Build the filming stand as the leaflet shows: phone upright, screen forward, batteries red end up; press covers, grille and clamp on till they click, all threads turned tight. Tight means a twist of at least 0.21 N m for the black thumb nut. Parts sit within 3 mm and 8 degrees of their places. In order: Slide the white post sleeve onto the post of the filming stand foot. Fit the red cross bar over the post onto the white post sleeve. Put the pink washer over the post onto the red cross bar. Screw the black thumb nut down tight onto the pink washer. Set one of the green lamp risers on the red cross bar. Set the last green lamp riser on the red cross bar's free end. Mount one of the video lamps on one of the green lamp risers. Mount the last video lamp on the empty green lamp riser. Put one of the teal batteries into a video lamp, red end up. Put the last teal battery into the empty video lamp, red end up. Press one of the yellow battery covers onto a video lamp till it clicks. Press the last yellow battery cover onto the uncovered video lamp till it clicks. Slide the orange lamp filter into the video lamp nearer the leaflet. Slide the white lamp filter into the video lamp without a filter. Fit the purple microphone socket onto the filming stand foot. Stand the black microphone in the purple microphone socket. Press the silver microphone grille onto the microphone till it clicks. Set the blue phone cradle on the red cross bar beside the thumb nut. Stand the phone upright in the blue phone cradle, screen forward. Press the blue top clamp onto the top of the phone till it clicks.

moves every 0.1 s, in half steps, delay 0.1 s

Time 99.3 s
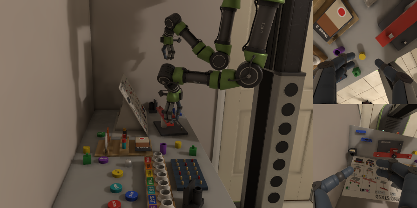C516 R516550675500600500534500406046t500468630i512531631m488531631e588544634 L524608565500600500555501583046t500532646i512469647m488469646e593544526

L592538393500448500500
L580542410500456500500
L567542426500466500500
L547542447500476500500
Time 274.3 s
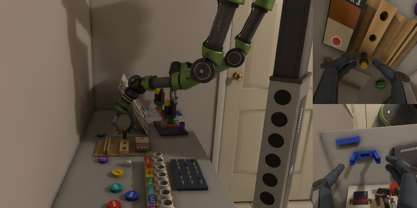C516 R527618674500600500510500400096t500442646i512556647m488556647e606539626 L462624567500600500409500458034t500526645i512475646m488475646e552542536

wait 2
Lt500497500i500504500m500504500
Lt500496500m500505500
Lt500496500i500504500
Lt500496500i500504500m500505500
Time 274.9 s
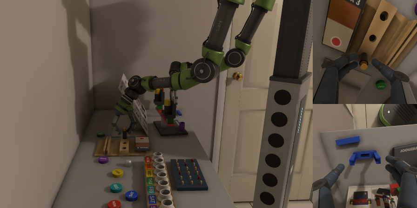C516 R527618674500600500510500400096t500442646i512556647m488556647e606539626 L462624567500600500409500458029t500524645i512478646m488477646e551542536

Lt500496500i500504500m500505500
Lt500496500i500504500m500505500
L502498500t500496500i500504500m500505500
Lt500496500i500504500m500505500
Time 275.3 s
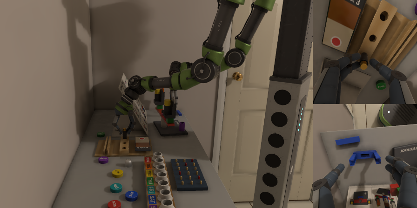C516 R527618674500600500510500400096t500442646i512556647m488556647e606539626 L462624567500600500409500458019t500519645i512482646m488483646e551542536

Lt500496500i500504500m500505500
Lt500501500i500504500m500501500
Lt500501500i500504500
Li500505500
